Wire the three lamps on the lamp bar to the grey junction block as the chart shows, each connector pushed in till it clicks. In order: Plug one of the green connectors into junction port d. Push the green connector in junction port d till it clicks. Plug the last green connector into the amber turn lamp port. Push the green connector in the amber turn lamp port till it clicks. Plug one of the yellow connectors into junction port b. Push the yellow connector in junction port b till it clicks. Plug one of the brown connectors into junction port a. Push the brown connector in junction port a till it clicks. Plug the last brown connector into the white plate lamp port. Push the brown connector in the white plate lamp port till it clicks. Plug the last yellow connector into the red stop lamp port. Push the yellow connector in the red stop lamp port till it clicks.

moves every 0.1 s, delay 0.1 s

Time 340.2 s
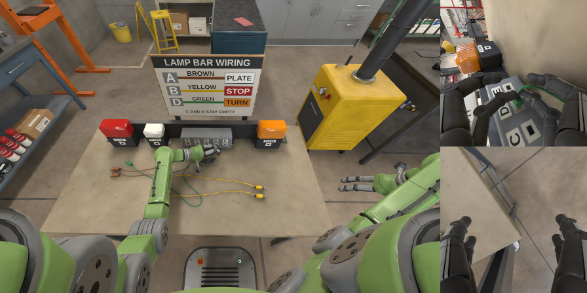C554 R628648304498599511584508447126t518426647i518574647m482574647r482426647e569612257 L496677368584542535456590498032t518524631i518476631m482499641r482517644e449639270 E500554

L500498508
L500498509
L500497509
L500497510
L500497510
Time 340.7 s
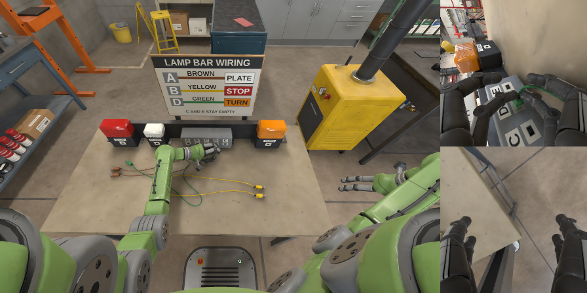C554 R628648304498599512584508447126t518426647i518574647m482574647r482426647e569613258 L496677370584542534456590497032t518524631i518476631m482500640r482517644e449639273 E500554

L500497510
L500497509
L500496509
L500496510
L499496510
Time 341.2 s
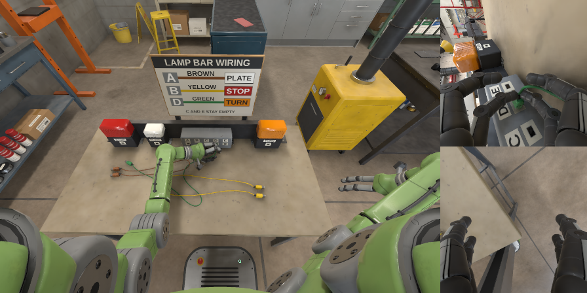C554 R628648305498599512584508447126t518426647i518574647m482574647r482426647e569613259 L497677371584542534456590497032t518524631i518476631m482500640r482518644e449638275 E500554

hold
hold
L499496509m500497494r500496490
L499496507m500469489r500509484
L499495505m500465487r500510482
L496494500m500465487r500509484
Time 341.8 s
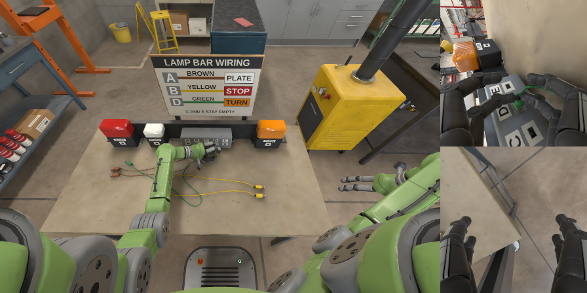C554 R628648304498599512584508447126t518426647i518574647m482574647r482426647e569612258 L497677371584542535456590497032t518524631i518476631m482489632r482522634e449638274 E500554

L488491493m500491497r500504490
L482485487m500504503r500500499
L480473483500500501500m500509507r500497507
L477465483499498502500m500507504r500496508
L464470486496491509500
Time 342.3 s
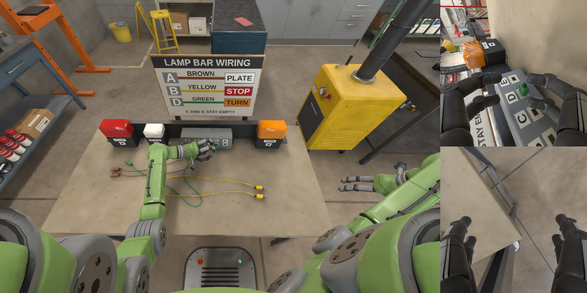C554 R628648304498599511584508447126t518426647i518574647m482574647r482426647e569612257 L490668366583543536455589497032t518524631i518476631m482473630r482527627e448639268 E500554

L450480490492484515500e498499482
L443486493491481518500r500499501e498498488
L440489494491481519500e498497494
L440490495490480519500
L440490495490480519500
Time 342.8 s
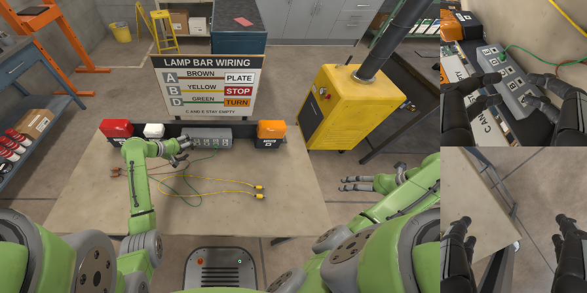C554 R628648304498599511584508447126t518426647i518574647m482574647r482426647e569612257 L462660362554568548437572469032t518524631i518476631m482476630r482524630e447638260 E500554

L440490494490480520500
L439489494491480520500
L440489495491480520500
L440490496490480520500
L440490496490479520500
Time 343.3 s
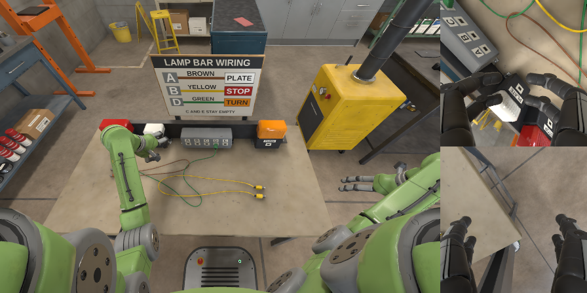C554 R628648304498599511584508447126t518426647i518574647m482574647r482426647e569612257 L429655359510588547435541436032t518524631i518476631m482476630r482524631e445634263 E500554

L440491495490479520500
L440491495491480521500
L442491496491481520500
L449492496492483517500
L460493497494486514500
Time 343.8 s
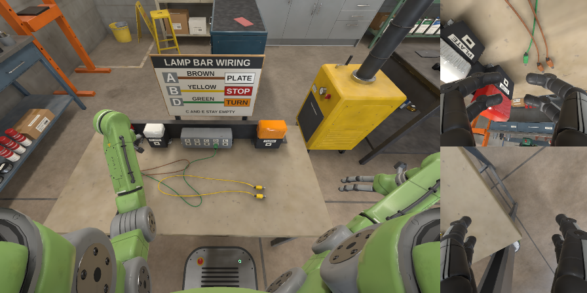C554 R628648304498599511584508447126t518426647i518574647m482574647r482426647e569612257 L397651357466590526454508412032t518524631i518476631m482476630r482524631e441629274 E500554

L478496498497492509500
L493498499499497504500
hold
L500499499
R500500499
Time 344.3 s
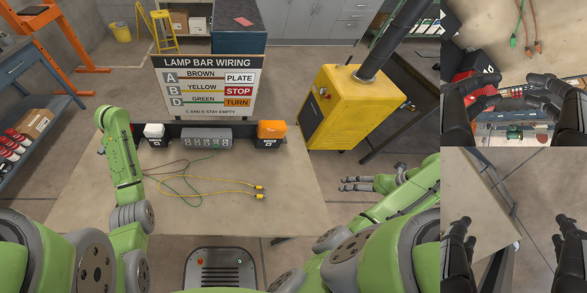C554 R628648304498599511584508447126t518426647i518574647m482574647r482426647e569612257 L389649356455587519462500407032t518524631i518476631m482476630r482524631e440628278 E500554

R500504499e500505500 L499504499e500507502
R499512499e500512500 L500512499e500515502
R499520499e500520500 L500520499e500522502
R500524500e500525501 L500525500e500525501
R500527500e500527500 L499528499e500526500
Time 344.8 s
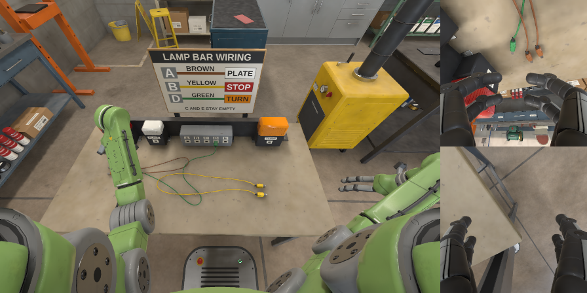C554 R628648304498599511584508447126t518426647i518574647m482574647r482426647e569611257 L389649356455587519462500407032t518524631i518476631m482476630r482524631e440627278 E500554

R500528499e500527500 L500527499e500525499
R500525498e500525500 L500524499e500523500
R500518498e501520500 L500519499e500521501
R499510499e501513501 L500510499e499515502
hold
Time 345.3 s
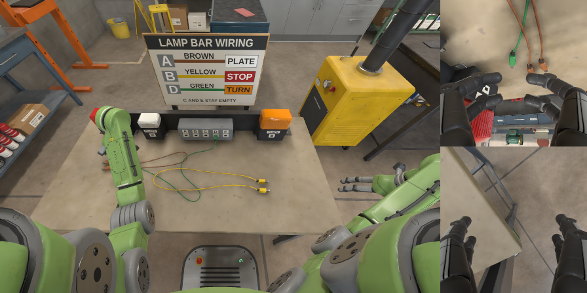C554 R628649304498599511584508447126t518426647i518574647m482574647r482426647e569612257 L389650356454587519462500407032t518524631i518476631m482476630r482524631e440628278 E500554

hold
hold
R500500499
hold
Lm500507503r500493503
L499500499
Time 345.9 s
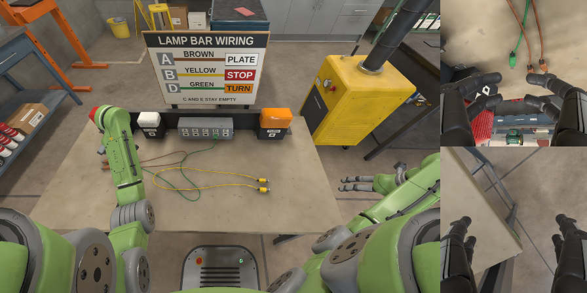C554 R628649304498599511584508447126t518426647i518574647m482574647r482426647e569613257 L389650356454587519462500407032t518524631i518476631m482476631r482524631e440629278 E500554

Lm500507503r500493503
Lm500507502r500496503
Lm500507502r500498503
Lm500507502r500500504
Lm500507502r500502504
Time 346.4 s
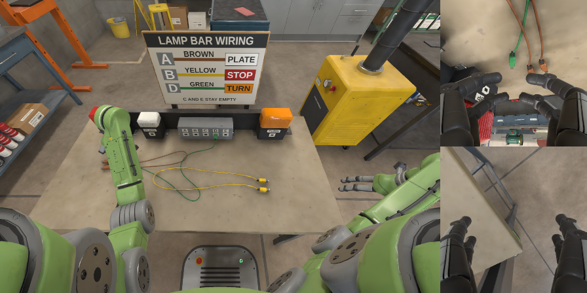C554 R628649304498599511584508447126t518426647i518574647m482574647r482426647e569613257 L389650356454587519462500407032t518524631i518476631m482487635r482517636e440629278 E500554

Lm500504503r500504504
Lm500501503r500505504
Lm500498504r500505504
Lm500497504r500505503
Lm500496504r500505503
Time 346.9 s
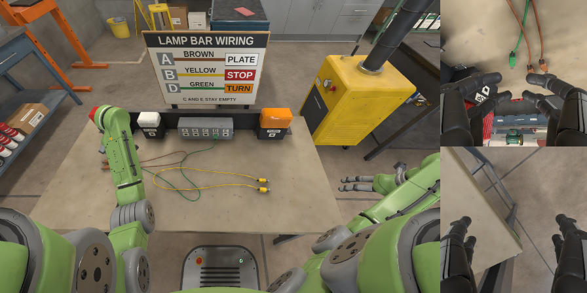C554 R628649304498599511584508447126t518426647i518574647m482574647r482426647e569613257 L389650356454587519462500407032t518524631i518476631m482489641r482523643e440629278 E500554

Lm500496504r500505503
L501506500499500498500m500496504r500505503
L503517501498501496500m500496503r500503502
L503526503497502494500m500497502
L504529504497503493500
L503526502498502494500
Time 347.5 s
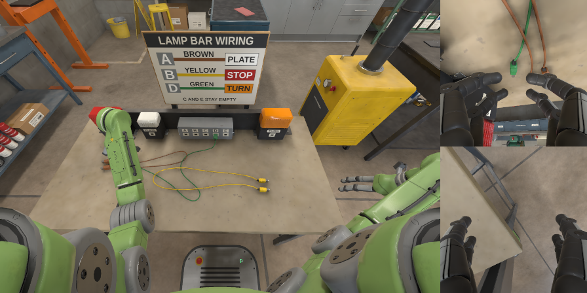C554 R628649304498599511584508447126t518426647i518574647m482574647r482426647e569613257 L390656357459590517461499408032t518524631i518476631m482483646r482530647e439629279 E500554

L501521500
L500516500
L501512501
L502508501
L501503501
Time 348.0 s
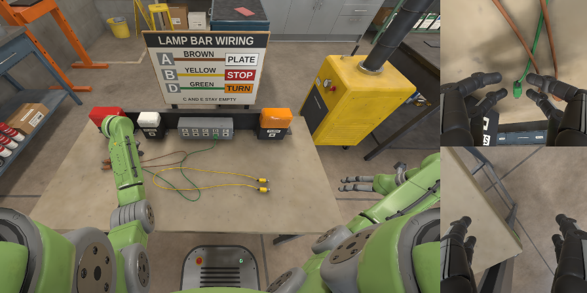C554 R628649304498599511584508447126t518426647i518574647m482574647r482426647e569613257 L391667358464592515460500409032t518524631i518476631m482482646r482530647e439631279 E500554

hold
hold
hold
Lm500516494r500491501
Lr500489500
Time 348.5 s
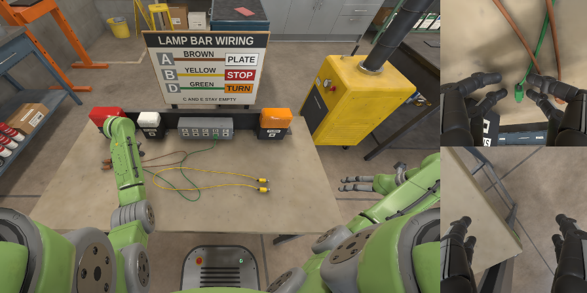C554 R628649304498599511584508447126t518426647i518574647m482574647r482426647e569613257 L392668358464592516459500409032t518524631i518476631m482482646r482530647e439631278 E500554

Lm500516493r500488499
Lm500515492r500487498
Lm500515491r500486497
Lm500514491
Lm500514491
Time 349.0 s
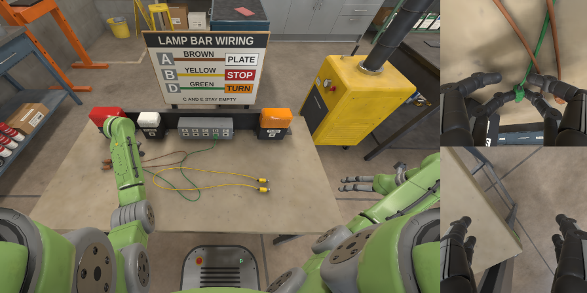C554 R628649304498599511584508447126t518426647i518574647m482574647r482426647e569613257 L392668358464592516459500409032t518525631i518476631m482498640r482522648e439631278 E500554

hold
hold
hold
L500489499
L502478499
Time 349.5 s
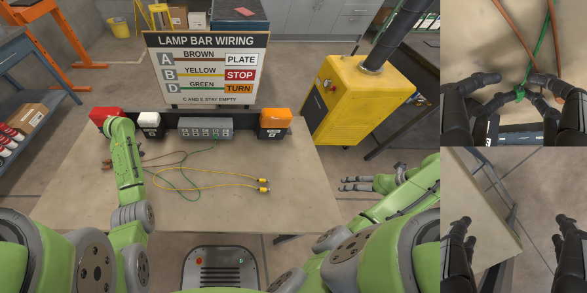C554 R628649304498599511584508447126t518426647i518574647m482574647r482426647e569613257 L392668358464592516459500409032t518525631i518476631m482498640r482523648e439631278 E500554

L514472499502503497500
L529473498503506494500
L546482497504509490500
L558491498505511487500
L563497497505512486500
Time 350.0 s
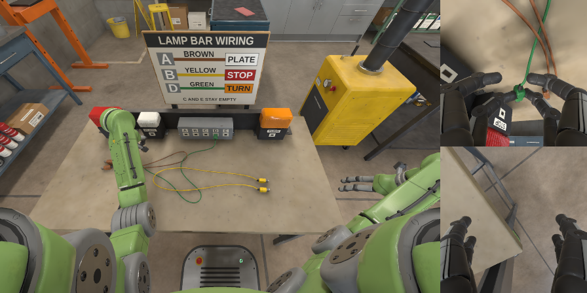C554 R628649304498599511584508447126t518426647i518574647m482574647r482426647e569613257 L406656358475594524451509413032t518525631i518476631m482499639r482523648e441628277 E500554

L565498498505512486500
L565498498505512485500e510504485
L565498498505512485500e509505486
L565498497505513485500e508505487
L565498497505513485500e508504488
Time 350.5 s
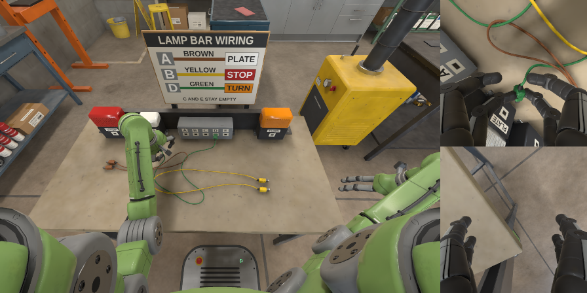C554 R628648304498599511584508447126t518426647i518574647m482574647r482426647e569613257 L441655358505594535439530427032t518525631i518476631m482499639r482523648e447630268 E500554

L564498497506512485500e507505489
L565498498506512485500e507505491
L565498498506513485500
L565498498506513485500
L564498498506513485500
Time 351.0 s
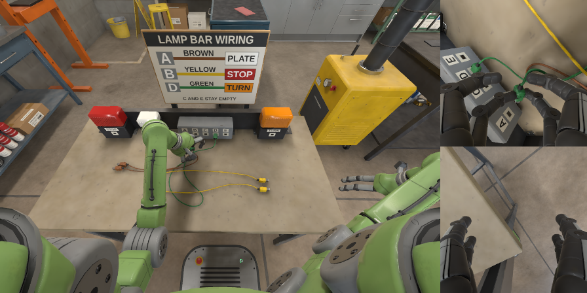C554 R628648304498599511584508447126t518426647i518574647m482574647r482426647e569612257 L476653357535585540435553446032t518525631i518476631m482499639r482523648e451632263 E500554

L564498498506513485500
L564498498506512485500
L565498498506512485500
L565498498506512485500
L564498498506512486500
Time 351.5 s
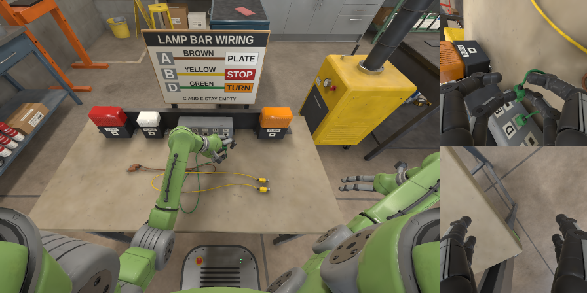C554 R628648304498599511584508447126t518426647i518574647m482574647r482426647e569612257 L511652357563568536441573466032t518525631i518476631m482499639r482523648e455634263 E500554

L564498498506513485500
L565498498506513485500
L564498498506512485500
L563499499506511486500
L558503503506511487500
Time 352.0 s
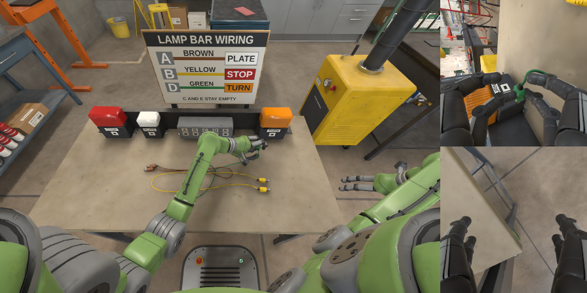C554 R628648304498599511584508447126t518426647i518574647m482574647r482426647e569612257 L546651356585546525456589486032t518525631i518476631m482499639r482523648e461635270 E500554

L550506507505509488500
L530511511503505493500
L510513513501502497500
L500508508
L498502502
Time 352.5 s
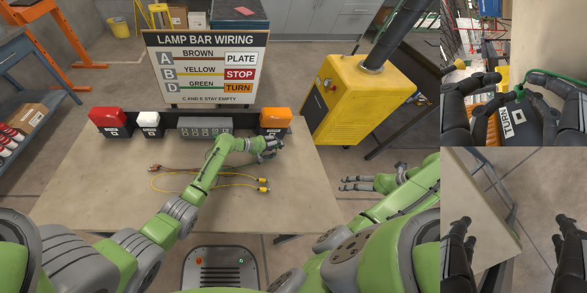C554 R628648304498599511584508447126t518426647i518574647m482574647r482426647e568612257 L563655361593534517467594496032t518525631i518476631m482499639r482523648e469632281 E500554

hold
hold
hold
hold
L497499506499496499500
L495498512498493498500
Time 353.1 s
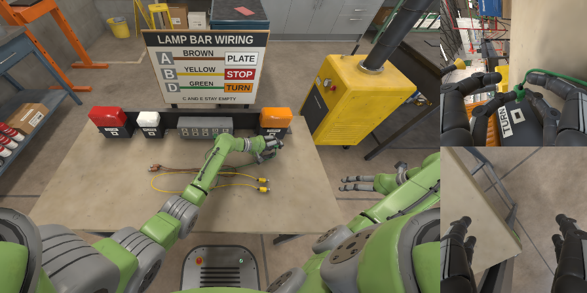C554 R628648304498599511584508447126t518426647i518574647m482574647r482426647e568612257 L563655361593534517467594496032t518525631i518476631m482499639r482523648e470632282 E500554

L494498514498492497500
L495498513498492497500
L498499510
L501500507
L502500505
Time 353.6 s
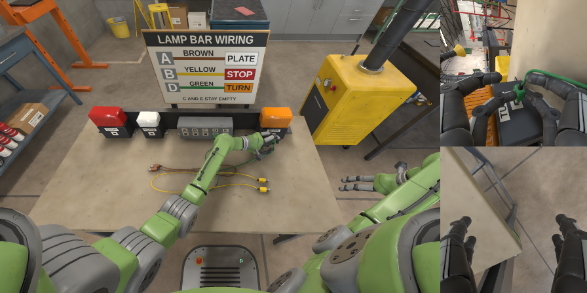C554 R628648304498599511584508447126t518426647i518574647m482574647r482426647e569612257 L562655368591531527471595488032t518525631i518476631m482499639r482523648e470632282 E500554

L502501504
L501499504
L500500503
L499499503
L499499503
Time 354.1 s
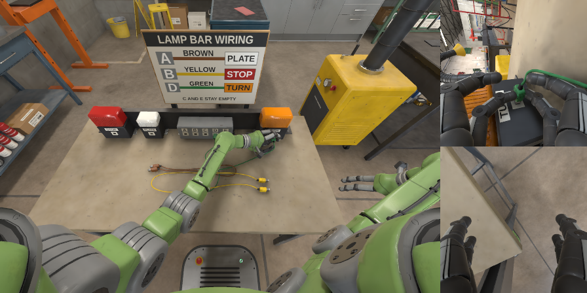C554 R628648304498599511584508447126t518426647i518574647m482574647r482426647e568612257 L563656371591531527471595489032t518525631i518476631m482499639r482523648e471630285 E500554

L500499504
L500499504
hold
hold
hold
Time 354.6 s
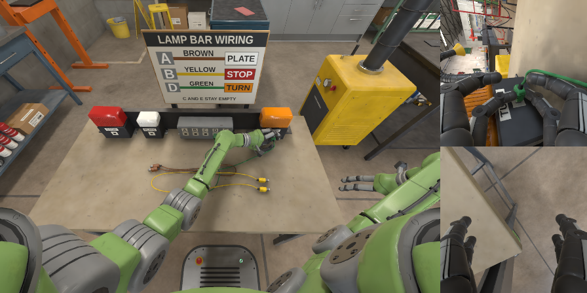C554 R628648304498599511584508447126t518426647i518574647m482574647r482426647e569612257 L563656373591531527471595488032t518525631i518476631m482499639r482523648e471630287 E500554

Lm500490505r500506500
Lm500484507r500511500
Lr500512500
L499499500m500485505r500508500
Lm500496502r500500499
Lm500501500r500496499
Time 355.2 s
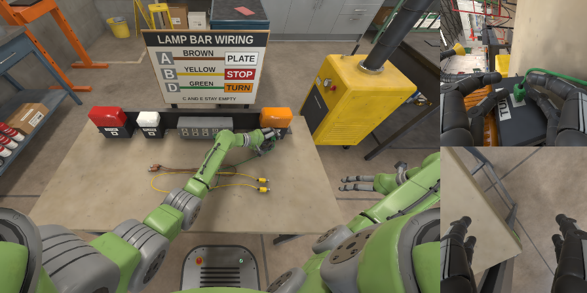C554 R628648304498599511584508447126t518426647i518574647m482574647r482426647e568612257 L563656373591531527471595488032t518525631i518476631m482484646r482534648e471629287 E500554

hold
Lm500503500r500497499
Lm500502500r500499499
hold
hold
L501500492503499505500
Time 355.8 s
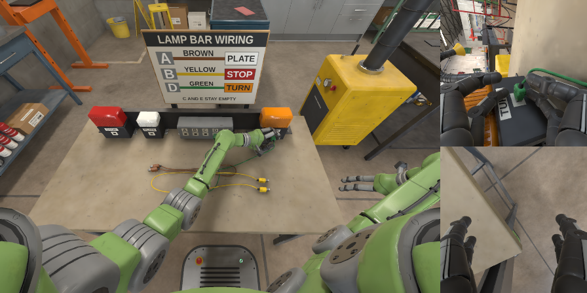C554 R628648304498599511584508447126t518426647i518574647m482574647r482426647e568612257 L563655373591531527471595489031t518524630i518476631m482485647r482529647e471629287 E500554

L502501485506498511500
L502501482508497513500
L502500483507497512500
L501499489505498508500
hold
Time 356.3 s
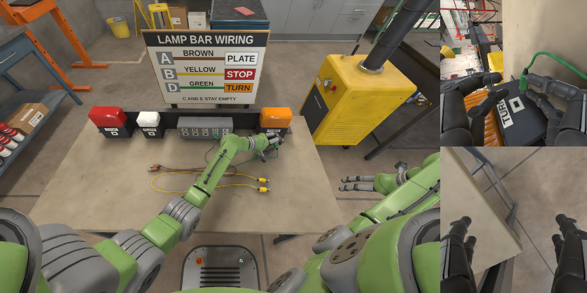C554 R628648304498599511584508447126t518426647i518574647m482574647r482426647e568612257 L564657367584543534456590496032t518524631i518476631m482485647r482530647e471632280 E500554

L499500500
hold
hold
hold
L499498498
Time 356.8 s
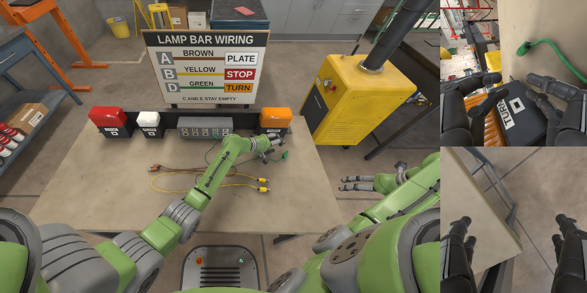C554 R628648304498599511584508447126t518426647i518574647m482574647r482426647e568612257 L564657367582544535454589497032t518524631i518476631m482485647r482530647e472632279 E500554

hold
hold
hold
Lm500497500
hold
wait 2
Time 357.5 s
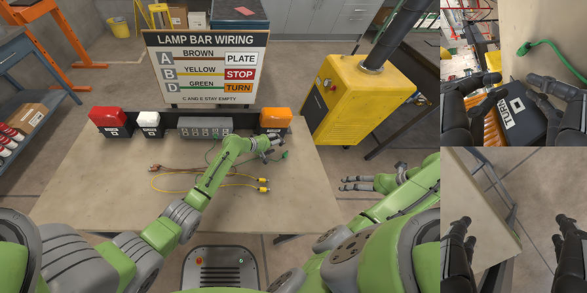C554 R628648304498599511584508447126t518426647i518574647m482574647r482426647e568612257 L564656366583544535454589497032t518524631i518476631m482483647r482530647e471632279 E500554

hold
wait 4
L500498497503503505500t500510503m500479492r500509492
L502497494507507511500t500504500m500485485r500503485
L505496491510511515500t500502499m500489485r500501485
L507496489512513519500m500501491r500494491
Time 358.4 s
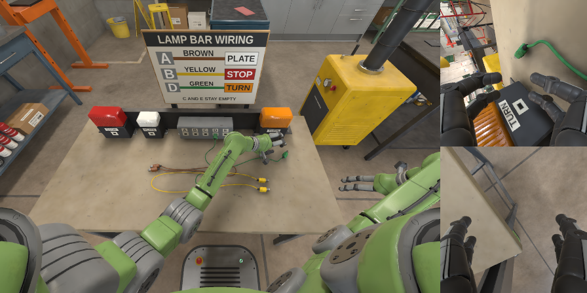C554 R628648304498599511584508447126t518426647i518574647m482574647r482426647e569612257 L565656365580550533445583507037t518530632i518476631m482470637r482532637e473631279 E500554

L507496489514514521500t500498499m500507496r500492496
L507496489514514521500t500496500m500503499r500497499
L506496489513513520500t500505503i500501500r500499499
L507496489513513520500t500497498i500507497m500509497r500491497
L507496488513514521500t500498499i500500501m500502500r500498500
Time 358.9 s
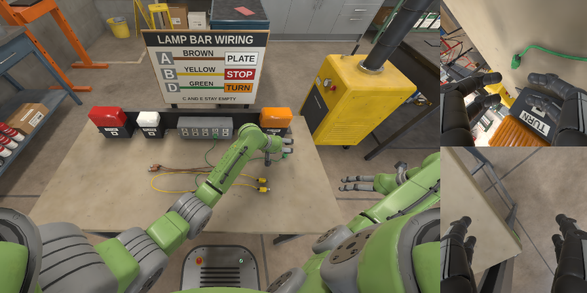C554 R628648304498599511584508447126t518426647i518574647m482574647r482426647e568612257 L568655360565570530425553540036t518528632i518476631m482473630r482526630e479626281 E500554

L507496488513514521500t500494498i500504499m500505499r500496499
L508496488514514521500t500498501i500496502m500498502r500502502
L507497488513513520500i500497500
L506497490511511517500m500498501
L504497492509509513500
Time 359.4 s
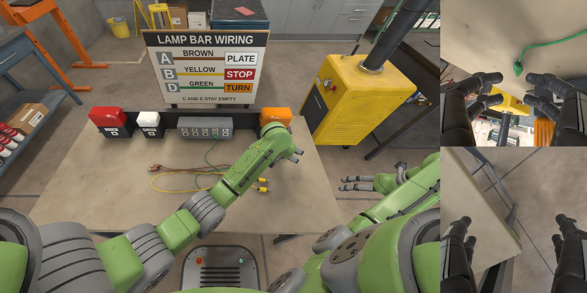C554 R628648304498599511584508447126t518426647i518574647m482574647r482426647e568612257 L572654354544583534427511567031t518524631i518477631m482477631r482523631e488621281 E500554

L501499495505505508500
L500499498
hold
hold
Lm500507503r500493503
hold
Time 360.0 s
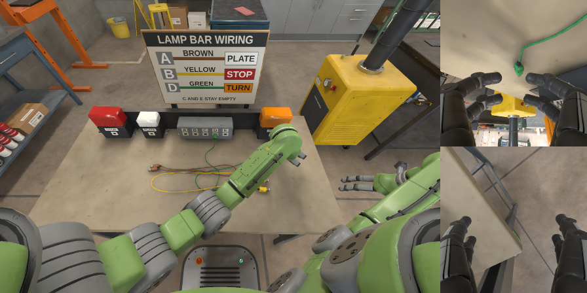C554 R628648304498599511584508447126t518426647i518574647m482574647r482426647e568612257 L572654353538585537431500572032t518524631i518476630m482476631r482524631e492619280 E500554

Lm500507503r500493503
Lm500507502r500497503
Lm500507502r500499503
Lm500507502r500501503
Lm500507502r500503504
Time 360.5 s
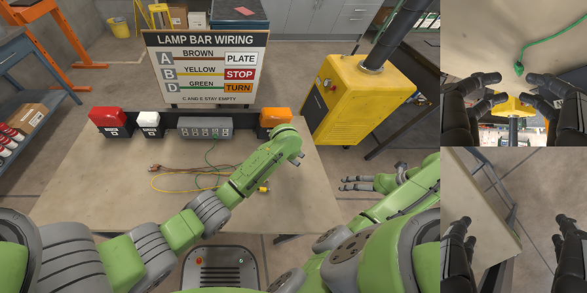C554 R628648304498599511584508447126t518426647i518574647m482574647r482426647e568612257 L572654353538585537431500572032t518524631i518476630m482486635r482517636e492619280 E500554

Lm500504503r500503504
Lm500501503r500504503
Lm500498504r500504504
Lm500496504r500504503
Lm500496504r500504504
L499500499m500496504r500505503
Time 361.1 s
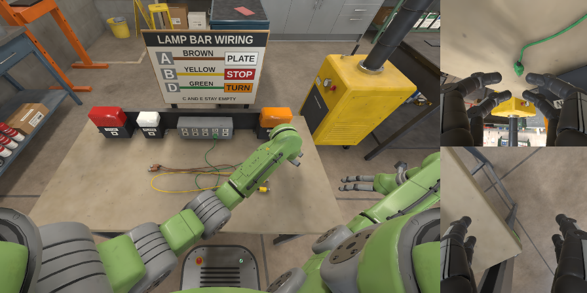C554 R628648304498599511584508447126t518426647i518574647m482574647r482426647e568612257 L572654353538585537431500572032t518524631i518476630m482488642r482524643e492619280 E500554

L499505500497498503500m500495503r500505503
L499511501494496506500m500496503
L500515502493495507500
L499516501493495507500
L499515500495496505500
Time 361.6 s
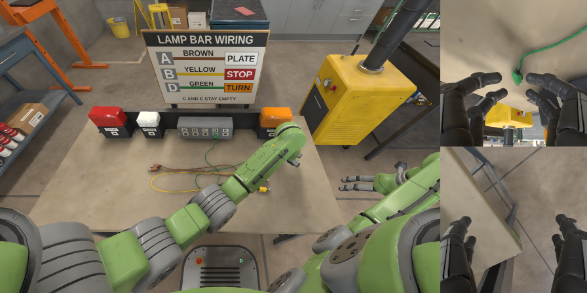C554 R628648304498599511584508447126t518426647i518574647m482574647r482426647e568612257 L572659354529590531427500568032t518524631i518476630m482482646r482529646e495615283 E500554

L499515499
L499514499500500500500
L499510498
L499505498
L499501499
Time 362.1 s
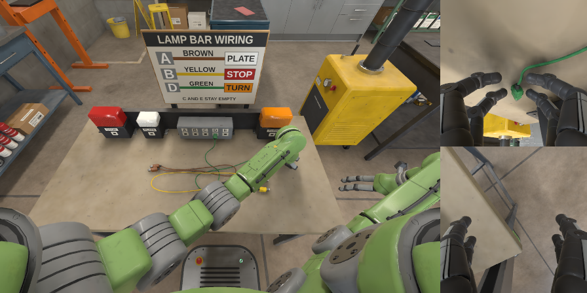C554 R628648304498599511584508447126t518426647i518574647m482574647r482426647e568612257 L572667353526592529425500566032t518524631i518476630m482482647r482529647e497614285 E500554

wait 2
Lm500509500r500490500
Lm500516494r500489500
Lm500516493r500489499
Lm500516492r500488498
Lm500515492r500487498
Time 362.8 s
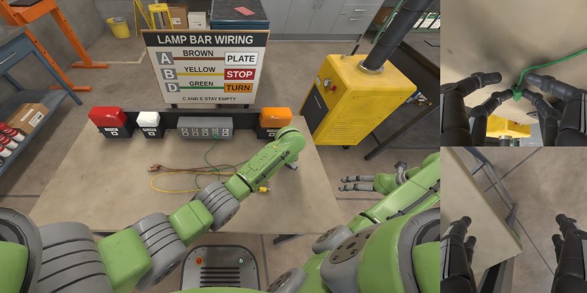C554 R628648304498599511584508447126t518426647i518574647m482574647r482426647e568612257 L572667353526592529425500566031t518523631i518476630m482494643r482521647e497614285 E500554

Lm500515491
Lm500515491
Lm500515491
Lm500514491
hold
